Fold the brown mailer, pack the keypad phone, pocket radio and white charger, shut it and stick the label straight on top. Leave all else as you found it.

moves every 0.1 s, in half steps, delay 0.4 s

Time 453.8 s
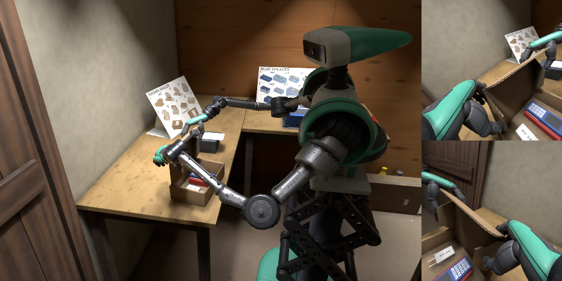C528 R477650531484590458402480493031t515523624i521570625m504568625r488564622l472566609e585631583 L462651485512589543574521436051t515489625i521423625m504423625r488423622l472420609e537638398

R533532488508502511500t500501500i500498500m500499500r500499500l500499500 L533534488500498513500i500506500m500504500r500505500l500505500
R535532489506500506500e535510503 L535536485498500508500t500501500r500506500l500506500
R532528495510500503500e527502505 L529530484494500506500t500502501i500505500l500506500
R527522501514500499500e518500505 L520526484488500505500t500503501i500503500
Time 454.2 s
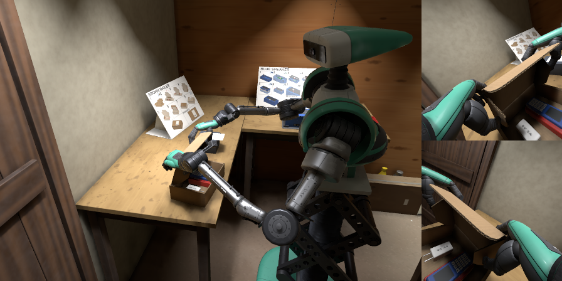C528 R483655528468590470406465495032t515521624i521569626m504568625r488563622l472566609e595636585 L468656482493589544571536440035t515477623i521426625m504427624r488428622l472426609e548643390

R523518503516498491500 L516520483480502503500t500503501i500502500
R516512504516498488500 L512514486479502500500t500503500
R508506502509498491500 L506508492487502500500t500502500i500499500m500497501r500494500l500493500
R504502500505498496500 L502504496492500498500t500505500i500494500m500492501r500489500l500489500
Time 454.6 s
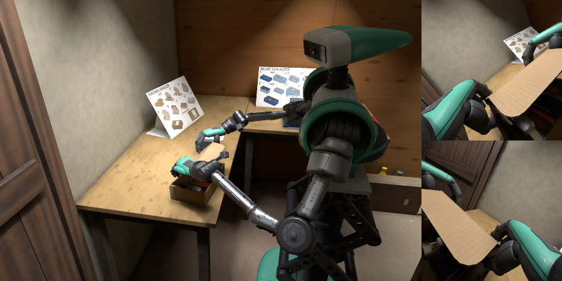C528 R490662527462589476409460493032t515521624i521570626m504567625r488563622l472565609e603638585 L474662480485589543569541440031t515475623i521428625m504430625r488434622l472431609e556644385

R502500501 L499500497496500498500i500494500m500491501r500489500
R502500501501500498500 Li500494499m500494500l500494500
Li500498500m500499500
Lt500501500i500501500
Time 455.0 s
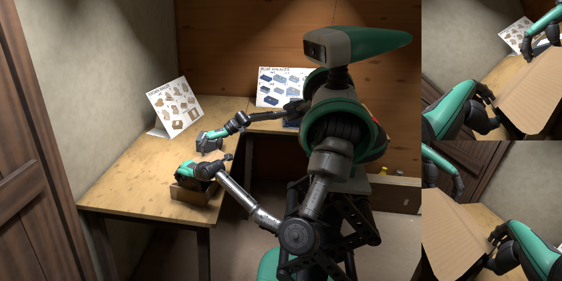C528 R494665528468593484407466488031t515522624i521569626m504567625r488563622l472565609e603637586 L477665477484593532567534434035t515479624i521428626m504430625r488434622l472432609e556643383

hold
R502500501i500498499 Lt500502500i500499500m500499500r500498500l500498500
R505484507t500498500i500502500m500503500r500504500l500504501 L504500502507510504500t500508500i500493500m500493500r500492500l501495500
R509462516t500491500i500509500m500511500r500515501l500511502 L507500504513522509500t500509500i500492500m500492500r500491500l501493501
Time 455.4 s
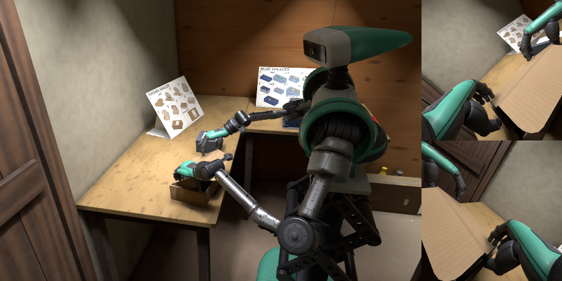C528 R494664528469594485406467488032t515522624i521570626m504568625r488563622l472565609e602637586 L477665476484594531568533434046t515483624i521422625m504422626r488423622l472421609e556643383

R495432509500504500500t500486500i500515500m500516500r500520500l500521500 L507502504514530512500i500493500
R474410493502508501500t500487500i500515499m500516499l499520499 L507502504514530512500
R470406468504512502500r500512499l501513498 L504502502517530511500l499498499
R478418447505518503500m500504500l501506499 L504504502517530511500
R501452426504522505500i500501500r500504500 L505502503517530511500
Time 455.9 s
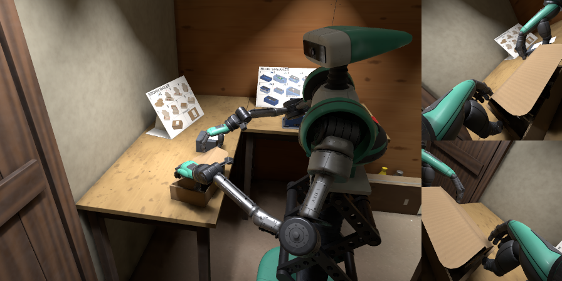C528 R495659530469594485406467488042t515518624i521575626m504574626r488571622l472572611e603635588 L478665477484591538559540429060t515490624i521415625m504416626r488415622l473414610e556641381

R527492408506524506500e447532438 L507502504517530511500i501502500l500499500
R541518402506524506500e460538431 L507502504516530513500
R546530402506524506500e467540423 L506502506516530513500i501503500
R548534403505524503500e471538414 L504500505516530513500
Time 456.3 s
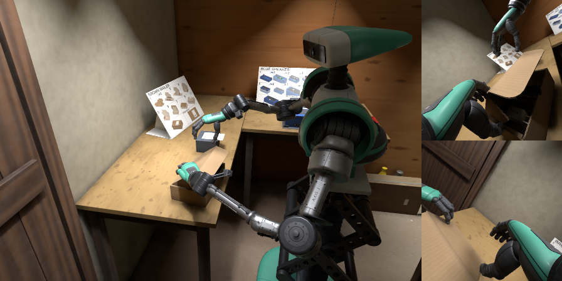C528 R490641522466594491406466498065t515507624i521587625m504587625r488586622l473590609e590635583 L478665478486584552538553424064t515492624i521412625m504415626r488414622l472412609e555639379

R548536403505524503500e472534408 L504502505515530510500
R548536403507524504500e475528403 L503506504510520507500
R548536403507522504500e479524400 L503514504i500501500
R543530412504520505500e485516406 L502516501500502500500
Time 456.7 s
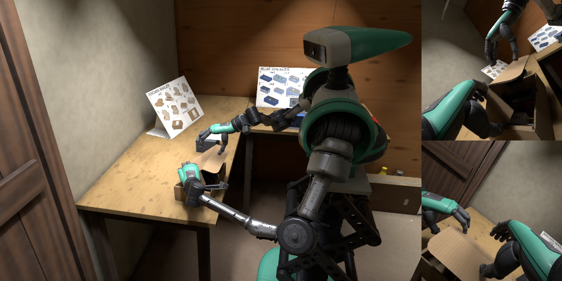C528 R497644505463593500408463511065t515507624i521587625m504587625r488587622l473590609e581643569 L480665479491577563518564425063t515492624i521413625m504415626r488414622l473411609e556645385

R538526425503518504500 L502518501
R522516455502510501500 L501518503
R507506483 Lt501505501
R498502499501500498500 Lt501507501
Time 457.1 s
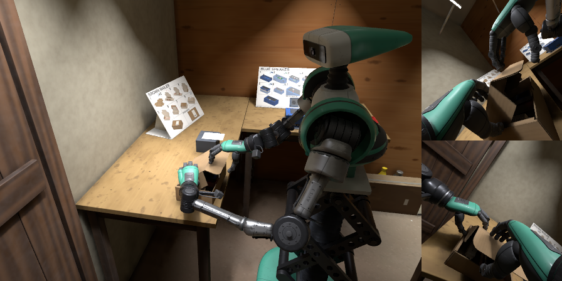C528 R508653482461591511413459527065t515507624i521587625m504586625r488587622l473590609e576649548 L481666480496571570504570429061t515490624i521414625m504415626r488414622l473411609e554648391

Lt501509501i500504501
R498500504500498500500 L502512505500500500500t501510501
R515500519500486500500 L502504505t501511500i499505500
R533502536500472500500 L502492505t501512500
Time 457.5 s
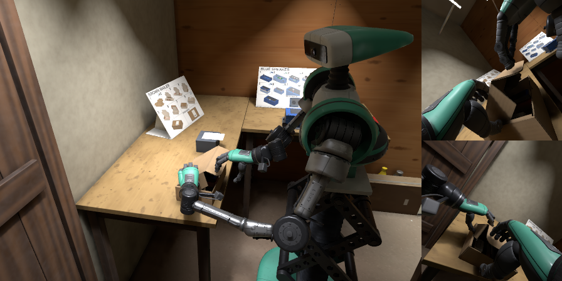C528 R513655474460590515416457533065t515507624i521587625m504586625r488587622l473590609e575651536 L481667479496571570504570429058t515487624i521412625m504415626r488414622l473411609e554648391

R531502530498476499500 L518488505504492500500t501512499
R516500513 L536492501509482500500t501510499
R505506498 L534506496506484501500t501501500i501502500m500501500r500503500l500504500
R505514496 L516518495t501492500i501503500m500502499r500507500l500507500
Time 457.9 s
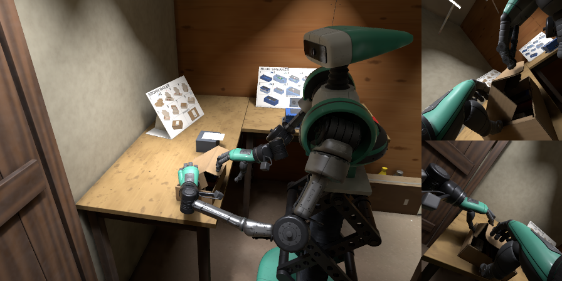C528 R515656476459590513414457527065t515507624i521587625m504586625r488587622l473590609e576651539 L481666480496571570503570429059t514489625i521415626m504415626r488414622l473411609e554648391

R503516499 L504524500501498498500t501491500
R499514502 L501526503t501493500i500505500m500503500r500505500l500504500
R499516502 Lt501495500i500507500m500504500r500505500l500504500
R499522502 L500514504m500504500r500505500l500505500
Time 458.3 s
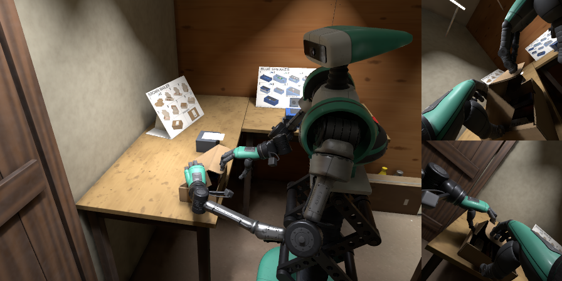C528 R518657479459591509412458520065t515507624i521587625m504586625r488587622l473590609e580652548 L486665480489569572509573432065t514495624i520416625m504415626r488415622l473414609e561649388

R496524503e502498508 Lt500503500
R492522502 Lt500505501
R486520504m500501500 Li500503500r500501500
R486520506 Lt500506501
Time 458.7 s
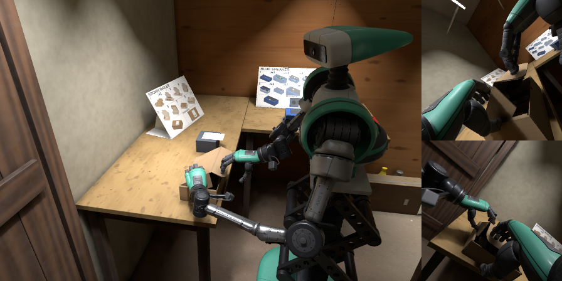C528 R519660478459591509412458520065t515507624i521587625m504586625r488587622l473590609e581652548 L486667480490569572510573432050t515482624i521417625m504419625r488422622l473421609e563650388

R483520507 Lt500507501i500501500
R483518507
R486512504i499501500
Lt500504501r500495500l500493500
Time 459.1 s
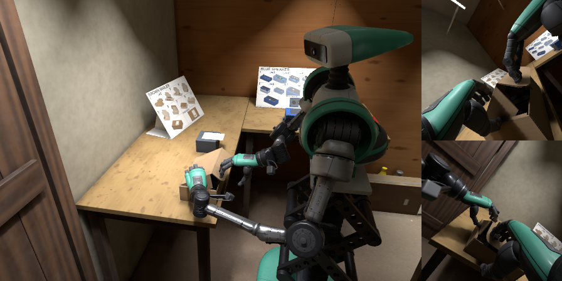C528 R517665479459591509412458520064t515507624i521586625m504586625r488587622l473590609e582652550 L486668479490569572510573432046t515482624i521420625m504421625r488425622l473423609e563650388

R496502503i499502500 Lt501511500i500494500m500494500r500489500l500490500
Lt501515500i500493500r500489500l500493500
Lt501517500
Ri500503500m501501500 Lt501519500l500498500
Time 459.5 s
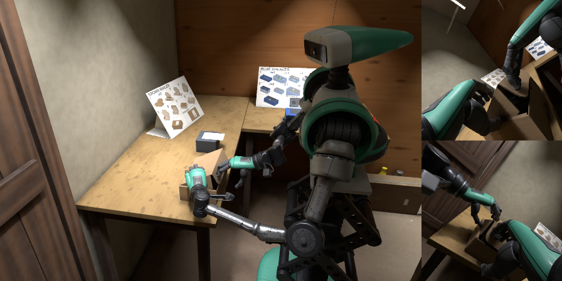C528 R514668479459591510412458520064t515507624i521585625m504586625r488587622l473590609e582652550 L486668480490569572510573432046t515481624i521421625m504421625r488425622l473423609e563650388

Ri500503501 L501510503t501520500l500497500
Lt502521500
Lt502522499
Ri500503500m499500500 Lt502523499
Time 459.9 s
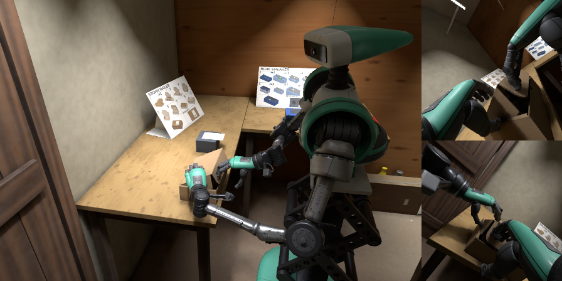C528 R514668480459591509412458520064t515507624i521585625m504586625r488587622l473590609e582652550 L486667480490568572510573432053t514483624i521415626m504415625r488414622l473415609e562650389

Lt503524498
Ri500504499 Lt503525498
L500520500t503526498
R496500507500498500500i499504499 L500524500t503526498
R498502521500494500500 Lt503527497
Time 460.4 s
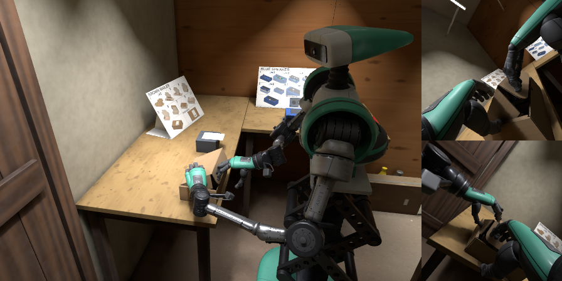C528 R514668480459591509412458520065t515507624i521586626m504587625r488587622l473590609e582652550 L486667480489568572509573433056t514486624i521414626m504415625r488414622l473412609e562650389

R496504529501492498500 Lt503529497
R490502522 Lt504530496
R483502511 Lt504529496
R481502506i500502500 Lt505527497
R485502503m500501500 Lt505524497
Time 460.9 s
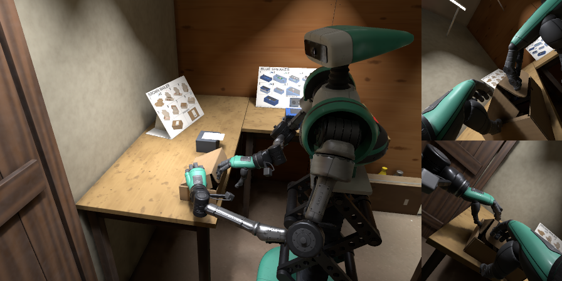C528 R515668481458590508411457518065t515507624i521587625m504587625r488587622l473590609e583652553 L486667480489568573509573433055t515485624i521414625m504415625r488414622l473412609e562650389

Lt506522498
Lt507520498
Ri501500500 Lt507518498
Rm500503501
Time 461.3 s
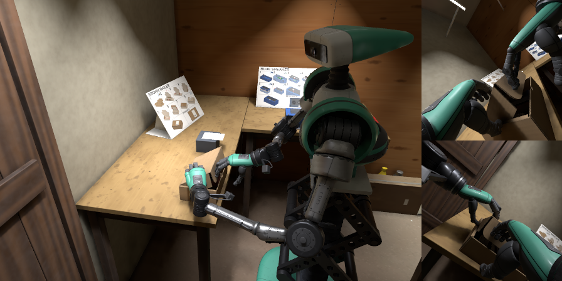C528 R513668484458590508411457516065t515507624i520588625m504586625r488587622l473590609e584651556 L486667480489568572509573433057t515486624i521414625m504415625r488414622l473412609e562650389

hold
Ri500500501
Ri500499500m500504500 Lt507519500
R495504502 L503516504495500497500
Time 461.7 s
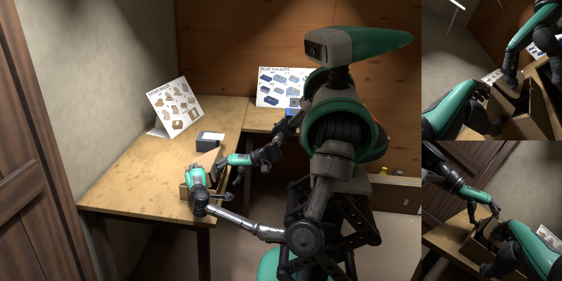C528 R512668484458590508411457516065t515507624i521588625m504585625r488587622l473590609e583651556 L486667480489568572509573432056t515485622i521414625m504415625r488414622l473412609e562650389

R497508501m501504500 L502518508480498496500i501501500
R499514502m501505501 L501518514470496493500
R499516502 L501520514465496493500i501502500
R500516500 L501520514467496494500
R500516500m500505500e500498504 L504520514470498493500
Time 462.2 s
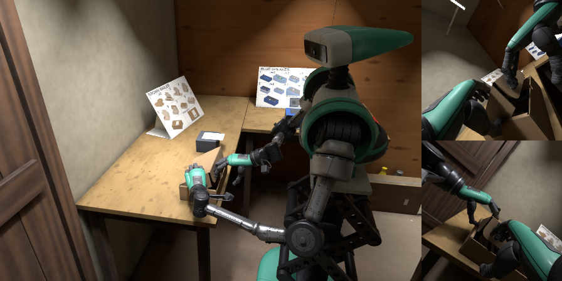C528 R512668484458590508411457516064t515507624i521587625m504585625r488587622l473590609e583651556 L485668480489569572509572432056t516485622i521413625m504415625r488414622l473412609e562650389

R500516500e499498506 L505522512472502492500t506517499i500502500
R500514500 L505522512476502494500
R503510499m499506500 L506522510478502495500t505515499
R503502499 L508522506480502496500
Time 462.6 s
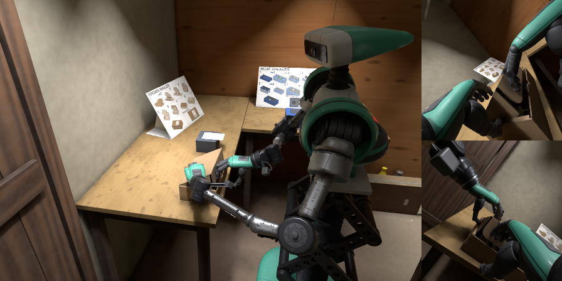C528 R513670484458590508411457516064t515507624i521587625m505586626r488587622l473590609e585652556 L485669482490584554513554417058t516487622i521414625m504415625r488414622l473412609e555643384

R501498498m499507500 L506522506481502497500t502511500
R500498500m500508500 L502510505486502497500t496495503i501505501e482490504
R504496500 L502510505486502497500t495490503i501505501
R513494500 L503508506483502498500t495490503i501505501
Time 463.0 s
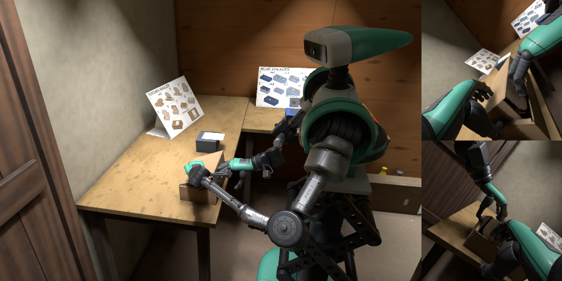C528 R514673484458590508411457516064t515507624i521587625m504585626r488587622l473590609e585652557 L485669484493592538514539409063t518492621i520413625m504415625r488414622l473412609e548639385

R527488505m500502499 L502502508480502499500i501504500
R536478522m500496499 L502500508479502498500
R535468544m500495500 L502500508479502498500t499496500
R530462566e527476564 L504502509479504498500t499495500i501501500
